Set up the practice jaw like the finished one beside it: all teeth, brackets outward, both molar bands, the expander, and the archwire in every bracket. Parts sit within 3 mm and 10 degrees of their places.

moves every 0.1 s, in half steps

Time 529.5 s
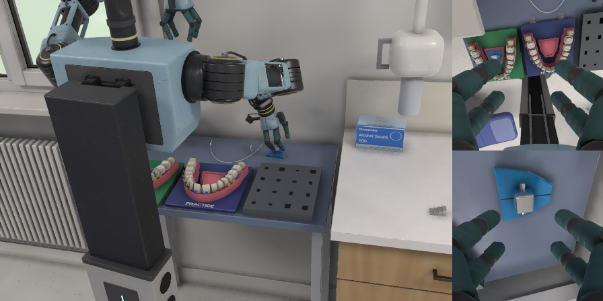C530 R528716626531595508535480592051t518467631i519534631m481533631r481467631e528627555 L455610615500600500593500462050t519533631i519467631m481467631r481533631e381576610

hold
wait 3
R497498497
hold
R497498497
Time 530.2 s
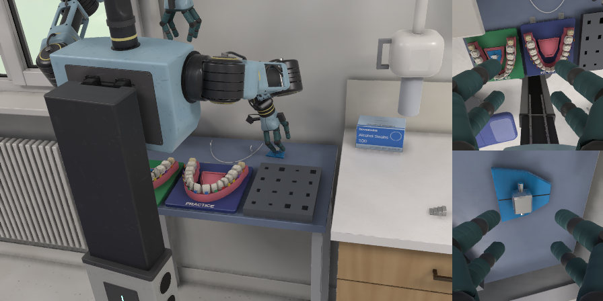C530 R528716626532594509535480591051t518467631i519534631m481533631r481467631e527627556 L455610615500600500593500462050t519533631i519467631m481467631r481533631e381576610

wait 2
R499502497t500505500i500495500m500495500r500505500
R499508497502502501500
R499520497t500505500i500495500r500505500
R500530496t500505500i500495500m500495500r500505500
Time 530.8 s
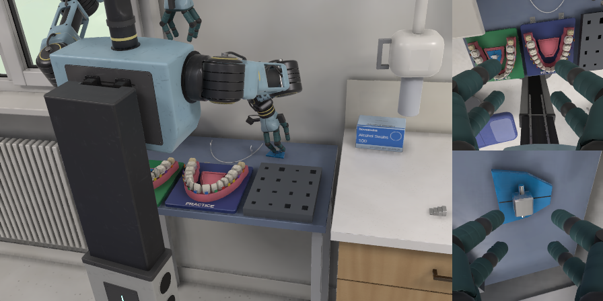C530 R528718626532594509536479591043t518471631i519530631m481529631r481471631e527628556 L455610615500600500593500462050t519533631i519467631m481467631r481533631e381576610

R499528497t500505500i500495500m500495500r500505500
R499522497t500506500i500495500m500495500r500505500
Rt500506500i500494500m500495500r500505500
R499504497t500506500i500494500m500495500r500505500
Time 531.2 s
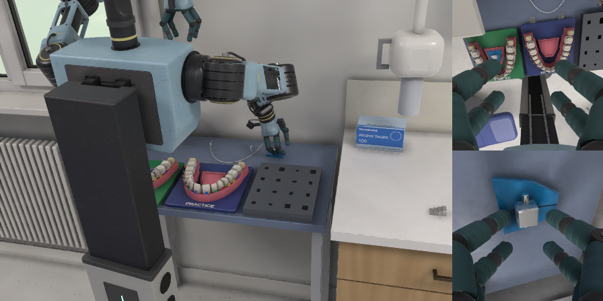C530 R528722626532594509536479591030t518478631i519524631m481524631r481477631e524630556 L454610615500600500593500462050t519533631i519467631m481467631r481533631e381576610

Rt500505500i500494500m500495500r500505500
Rt500505500i500494500m500495500r500505500
Rt500505500i500494500m500496500r500505500
Rt500505500i500494500m500496500r500505500
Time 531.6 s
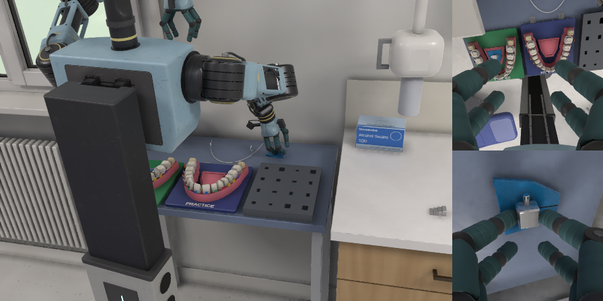C530 R528722626532594509536479591019t518484631i519518632m481518631r481482631e524630556 L455610615500600500593500462050t519533631i519467631m481467631r481533631e381576610

Rt501500500i500500499m500496500r500505500
Rt500499500i500500499m500496500r500505500
Rm500496500r500505500
R499502497m500496500r500504500
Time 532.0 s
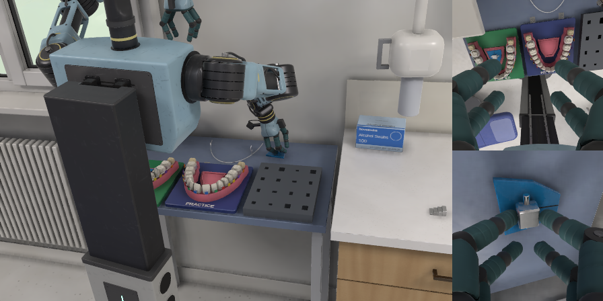C530 R528722626532594509536479591019t518484631i519519631m481514631r481488631e524630556 L455610615500600500593500462050t519533631i519467631m481467631r481533631e381576610

R499498497t500501500m500498500r500501500
R499494497t500506498i500491497m500493497r500507497
R494484493500508500500t500510496i500483494m500487494r500514493
R484470485500520500500t500514494i500478491m500482491r500519490
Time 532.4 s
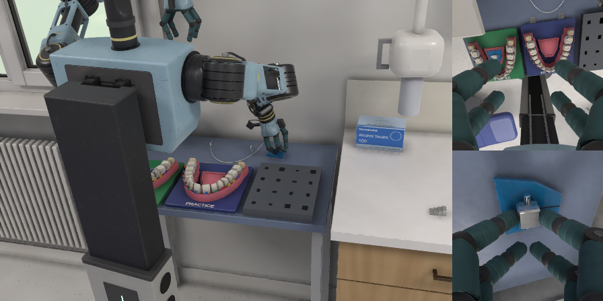C530 R528721626532594509537479591016t518485631i519517631m481508629r481494629e525630556 L455610615500600500593500462050t519533631i519467631m481467631r481533631e381576610

R466458470500544500500t500509496i500485494m500492496r500509495
R443448453500574500500t500505498i500492497m500498499r500502499
R423442439500600500500t500506498i500489496m500496498r500504498
R407438431501620498500t500508497i500487495m500494497r500506497
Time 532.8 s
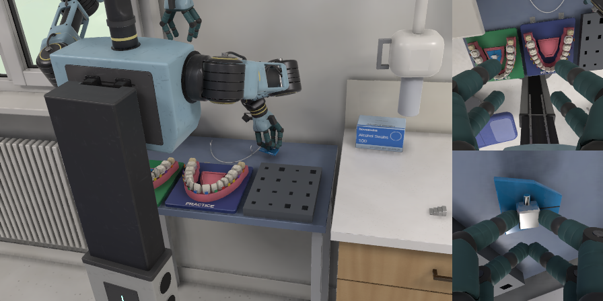C530 R520714619532595498566479572016t518485630i519517631m481507629r481495628e527627556 L455610615500600500593500462050t519533631i519467631m481467631r481533631e381576610

R397440427498634499500t500510496i500485494m500491496r500509496
R391442427498640499500t500511496i500483493m500490495r500510495
R390452429498642499500t500513495i500481492m500488494r500512494
R390466429498642499500i500480492m500487493r500513493
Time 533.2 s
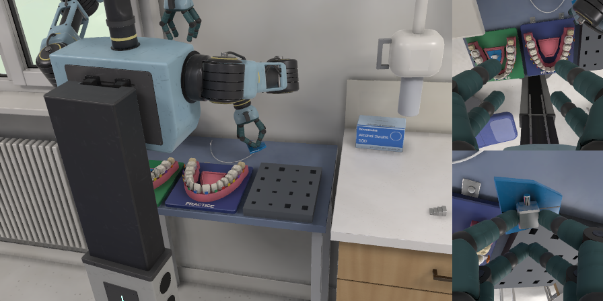C530 R503705608522595477598479507015t518486630i519517630m481507628r481495628e526626557 L454610615500600500593500462050t519533631i519467631m481467631r481533631e381576610

R392480434498642499500
R394490436497642501500
R397496440497642501500
R400498441497644501500
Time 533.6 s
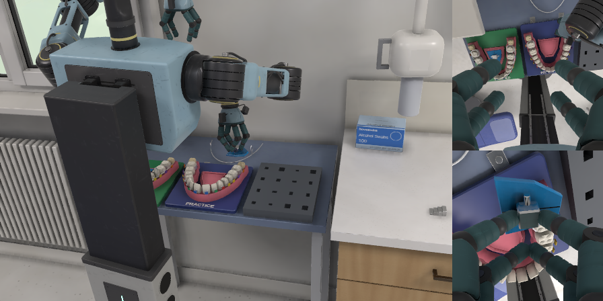C530 R485703597499595468573479435015t518486630i519517631m481507628r481495628e528631553 L454610615500600500593500462050t519533631i519467631m481467631r481533631e381576610

R404504442497642501500
R410510445499638502500
R422528451499622504500
R438548460499600504500
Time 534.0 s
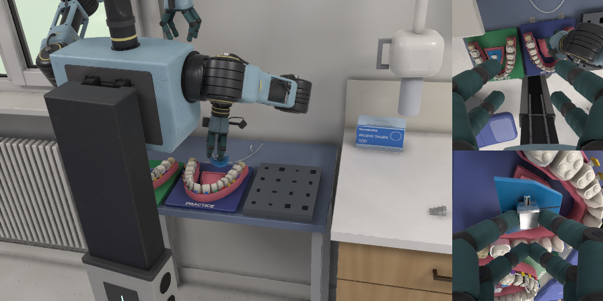C530 R470705589477595478507480402015t518486630i519517631m481506628r481495628e533637545 L455610615500600500593500462050t519533631i519467631m481467631r481533631e381576610

R456556470499570504500
R473546481499542502500
R486528491500522500500
R493514495
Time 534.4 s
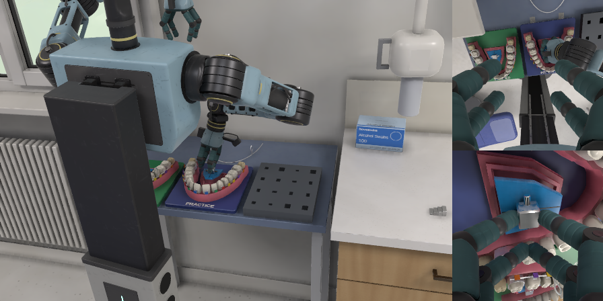C530 R464712586470594486477479405015t518486630i519517631m481507628r481495628e533642540 L455610615500600500593500462050t519533631i519467631m481467631r481533631e381576610

Rt500508497i500486495m500493497r500507497
Rt500505498i500492497m500498499r500502499
hold
Rm500498499
hold
R501498498504500501500
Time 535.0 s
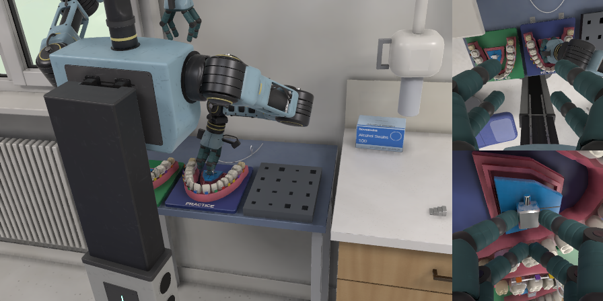C530 R464713586470595487475479406016t518485630i519517631m481508629r481494629e533642540 L455610615500600500593500462050t519533631i519467631m481467631r481533631e381576610

R501498498506500500500
R501500496509500499500
R501502496511500500500
R501506496
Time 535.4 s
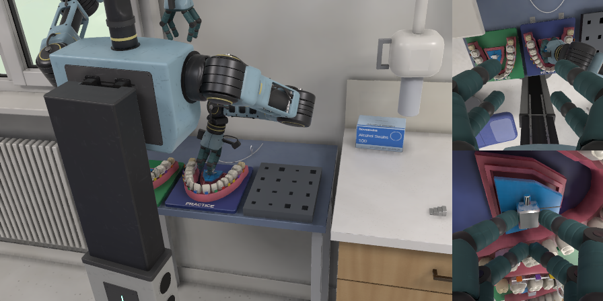C530 R464713586470595491475483405016t518485630i519517631m481508629r481494629e534642539 L455610615500600500593500462050t519533631i519467631m481467631r481533631e381576610

R501510496506500500500
R501512498
R501514498
hold
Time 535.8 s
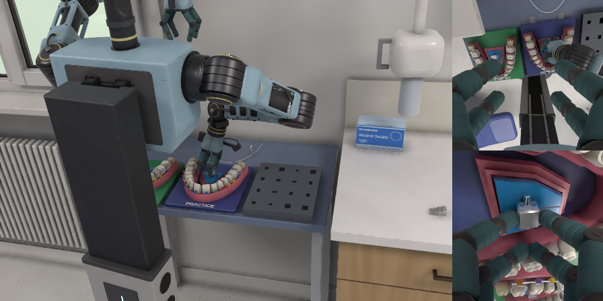C530 R465715586470595493475485404016t518485630i519517631m481508629r481494629e534643538 L455610615500600500593500462050t519533631i519467631m481467631r481533631e381576610

R499506497
hold
hold
hold
R498502499t500503500i500496499m500499500r500501500 L502508505498494499500t500490500i500505500m500505500r500495500
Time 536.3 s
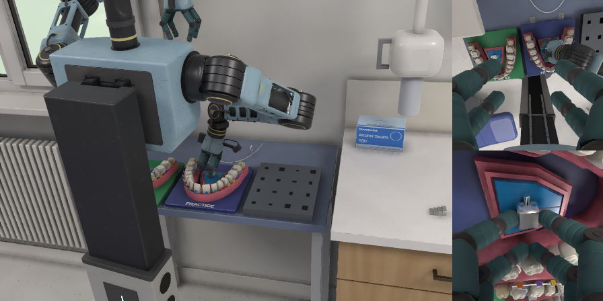C530 R465716586470595493475485404016t518485630i519517631m481508629r481494629e534643538 L454610615500600500593500462050t519533631i519467631m481467631r481533631e381576610

Rt500501500i500501500m500499500r500499500 L509522516496484499500
Rt500498500i500502500m500502500r500498500 L522550543488462498500t500495500i500505500m500505500r500495500
R501498498t500496500i500504500m500504500r500496500 L533578570481442495500t500496500i500505500m500505500r500495500
R501486498t500492500i500507500m500511501r500488501 L541602588476428491500t500498500i500505500m500505500r500495500
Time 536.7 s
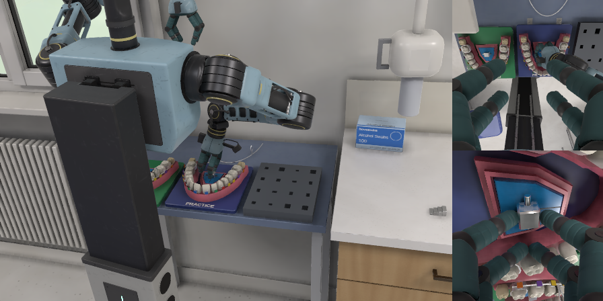C530 R464716585470595493475485404020t518484630i519520631m481509629r481493629e534643538 L458616620501600494598497479037t519525631i519472631m481472631r481528631e383579612

R502470501500498500500t500491500i500506500m500512501r500487501 L543616591478426490500i500505500m500505500r500495500
R505456508501492498500t500495500i500502500m500510501r500488501 L531624571485440490500t500494499i500510498m500510498r500490498
R514452518503482497500t500499500m500507501r500492501 L517626545492460493500t500499500i500501500m500501500r500499500
R533462542508462497500 L507626520t500501500r500500501
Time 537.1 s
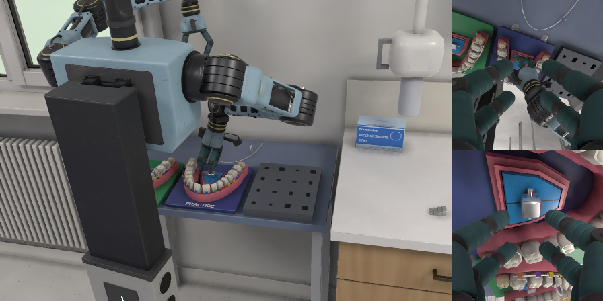C530 R466711587471595493479486403032t518476631i519524631m481521630r481480630e535641539 L464636633510598485599493514025t519520630i519480630m481480630r481521630e387590615

R554478565511442493500 L502626507i500497501m500497501r500502501
R574492592515422493500 L500628500e502550507
R590500607519408494500 L498628499
R601508617522402498500 L499628497
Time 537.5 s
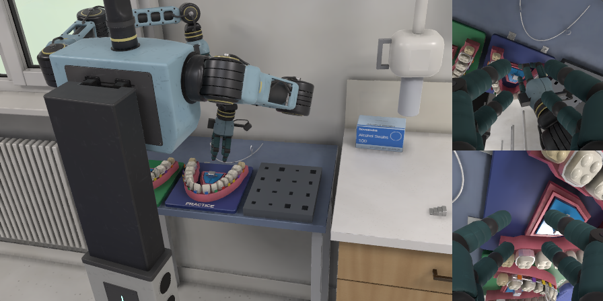C530 R477708600477597490517494402030t518477631i519523631m481523631r481478631e533636545 L464657634511598485598492518030t519523631i519477631m481477631r481523631e387599616

R605514619523400500500 L499626497
R600518610523406500500 L498624495
R590520596521418501500 L498624495
R569520571516438502500 L497624497
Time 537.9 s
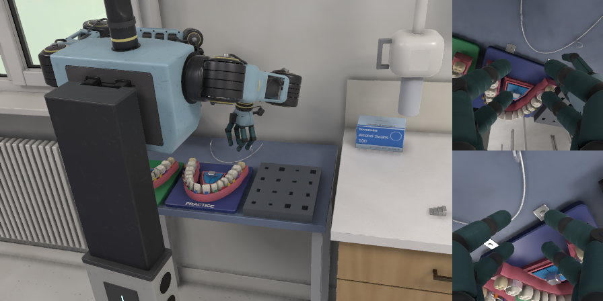C530 R493711619482598490565505424030t518477631i519523631m481523631r481478631e525634554 L464678634511598485598492518030t519523631i519477631m481477631r481523631e388608616

R546516547510458502500 L499626497
R525510524 L499626497
R512504509504490500500 L499624497
L499614497
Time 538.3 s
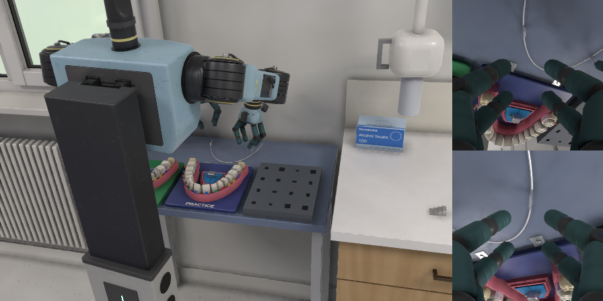C530 R499713625482598491578509438030t518477631i519523631m481523631r481478631e519633558 L464699634511598484598492518030t519523631i519477631m481477631r481523631e392619614

L500600496
L499570497
L497540497
hold
